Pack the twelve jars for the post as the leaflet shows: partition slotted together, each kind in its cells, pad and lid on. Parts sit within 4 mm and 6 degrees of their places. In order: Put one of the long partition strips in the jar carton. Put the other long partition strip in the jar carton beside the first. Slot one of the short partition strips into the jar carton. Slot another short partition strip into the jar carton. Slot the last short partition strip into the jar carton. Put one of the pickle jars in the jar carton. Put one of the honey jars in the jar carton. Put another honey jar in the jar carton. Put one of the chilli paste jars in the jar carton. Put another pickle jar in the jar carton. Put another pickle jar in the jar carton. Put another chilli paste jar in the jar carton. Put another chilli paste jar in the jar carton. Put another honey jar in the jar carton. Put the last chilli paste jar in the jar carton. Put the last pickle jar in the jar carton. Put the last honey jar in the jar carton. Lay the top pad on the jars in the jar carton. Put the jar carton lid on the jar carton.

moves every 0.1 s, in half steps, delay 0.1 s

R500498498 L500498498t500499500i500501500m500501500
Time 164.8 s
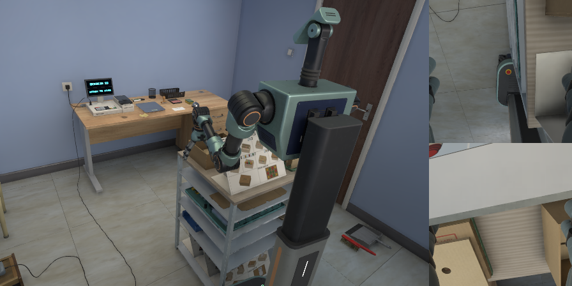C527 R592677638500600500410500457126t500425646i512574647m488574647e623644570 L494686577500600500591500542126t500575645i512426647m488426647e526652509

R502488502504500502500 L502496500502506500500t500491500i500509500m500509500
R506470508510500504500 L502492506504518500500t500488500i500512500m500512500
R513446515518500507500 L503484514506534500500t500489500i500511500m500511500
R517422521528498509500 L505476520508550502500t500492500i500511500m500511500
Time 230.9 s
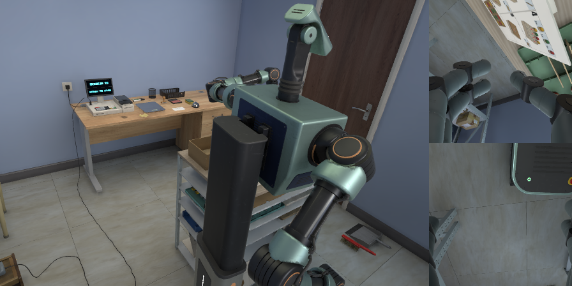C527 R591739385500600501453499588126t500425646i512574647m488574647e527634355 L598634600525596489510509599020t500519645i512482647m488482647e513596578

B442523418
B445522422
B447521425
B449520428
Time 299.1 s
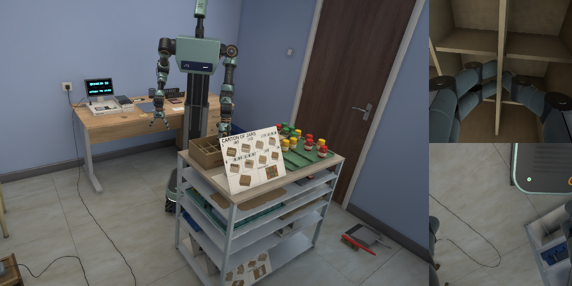C527 R408739774501600500600499504126t500425646i512574647m488574647e406634839 L533707652503598479583509555000t500507645i512493646m488492646e535654744

L500516502
L500508502
hold
hold
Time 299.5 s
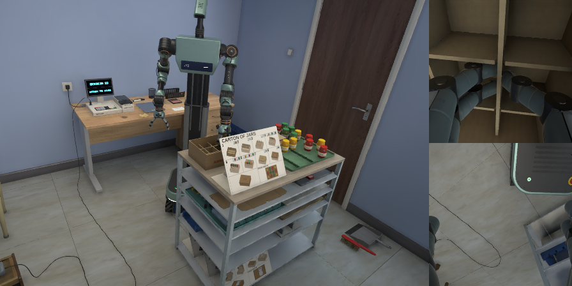C527 R408739774501600500600499504126t500425646i512574647m488574647e406634839 L533709652503598478583509555000t500508645i512492646m488492646e535654744

Lt500482490i500515493m500515492
Lt500494497i500505498m500505498
Lt500501500i500499500m500499500
Lt500502500i500498500m500498500
Lt500503500i500497500m500497500
Lt500504500i500496500m500496500
Lt500506500i500495500m500495500
Lm500497500
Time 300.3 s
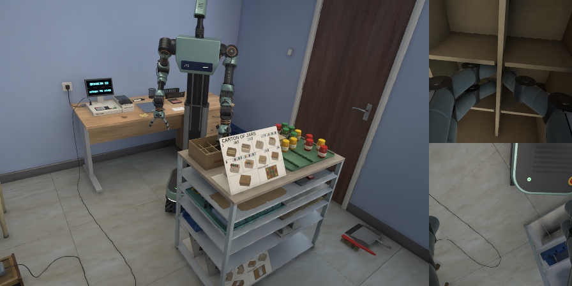C527 R408739774501600500600499504126t500425646i512574647m488574647e406634839 L533709652503598479583509555007t500512645i512488646m488488646e535654744

hold
hold
L500496502
L500482502
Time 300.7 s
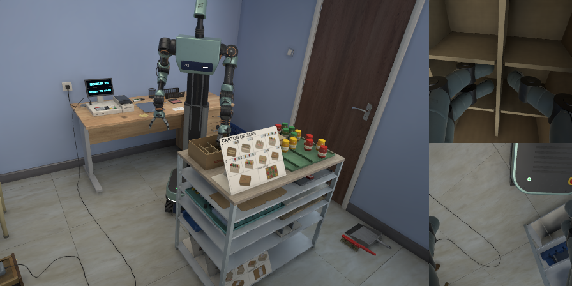C527 R408739774501600500600499504126t500425646i512574647m488574647e406634839 L533709652503598478583509555013t500516645i512485646m488486646e535654744

L500464502t500505500i500495500m500494500
L502438502t500513500i500486500m500486500
L502422502t500521500i500479500m500479500
L510420506502502500500
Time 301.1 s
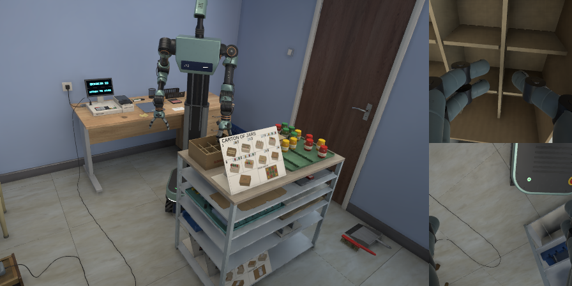C527 R408739774501600500600499504126t500425646i512574647m488574647e406634839 L533697652503597478583510555037t500528645i512474647m488474646e535654743

L525434513502504500500t500510500m500489500
L555458526504508500500
L584480541508514502500
L604492552510520504500
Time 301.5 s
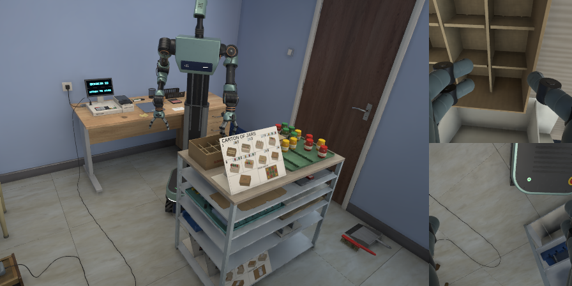C527 R408739774501600500600499504126t500425646i512574647m488574647e406634839 L544687657502598481586508550056t500537645i512464646m488464646e547654744

L614496557510524504500
L612500557512528504500
L612498557514530503500
L612498555516532503500
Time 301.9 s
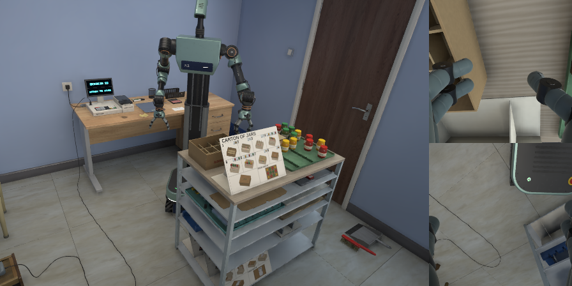C527 R408739774501600500600499504126t500425646i512574647m488574647e406634839 L569687670496599490595507532057t500537645i512464646m488464646e576647753

L608498552516534503500
L608498552516534501500
L610498554516536499500
L610498556518536497500
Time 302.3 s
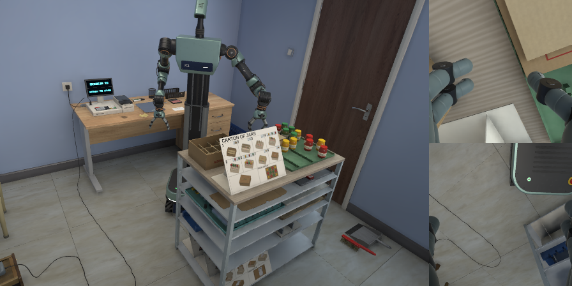C527 R408739774501600500600499504126t500425646i512574647m488574647e406634839 L593687681494600503600505507057t500537645i512464646m488464646e595634759

L608498556518536497500
L606498552516536497500
L610498554514536495500
L610498554514536493500
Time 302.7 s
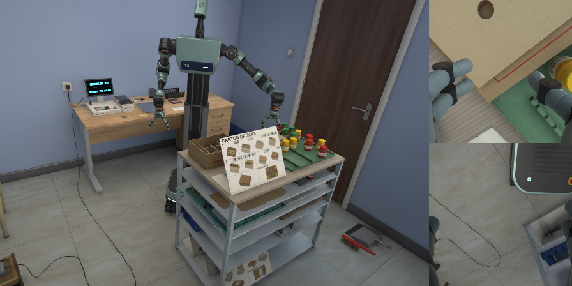C527 R408739774501600500600499504126t500425646i512574647m488574647e406634839 L617687694500599517598504480057t500537645i512464646m488464646e604623762

L608498556514534491500
L608498556512532490500
L608498554512530492500
L608498556510528492500
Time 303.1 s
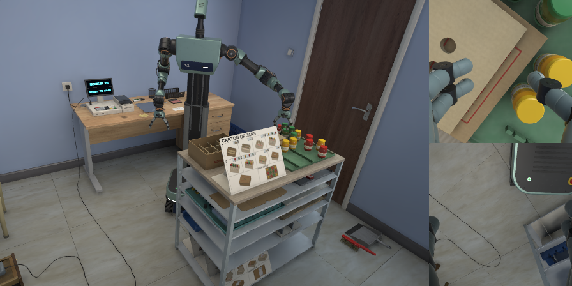C527 R408739774501600500600499504126t500425646i512574647m488574647e406634839 L642687706510596525590502457057t500537645i512464646m488464646e609616764

L602500552508524490500
L596512550506520492500
L574526539504514494500
L547536524
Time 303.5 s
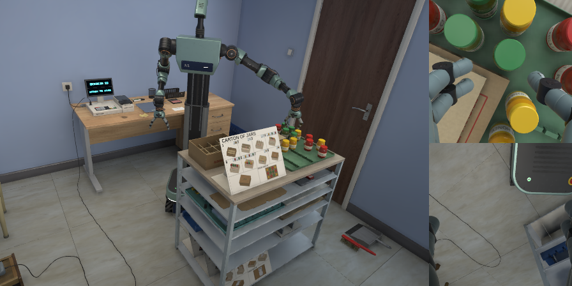C527 R408739774501600500600499504126t500425646i512574647m488574647e406634839 L663690717518594528583501444057t500537645i512464646m488464646e609615764

L516538509
L500524500500502498500
hold
hold
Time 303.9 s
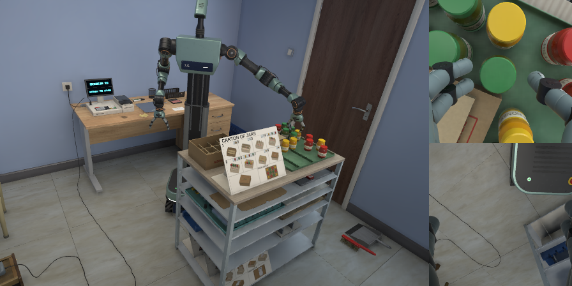C527 R408739774501600500600499504126t500425646i512574647m488574647e406634839 L666696718519594528582500443057t500537645i512464646m488464646e607618761

hold
hold
hold
L496498500
L494498498
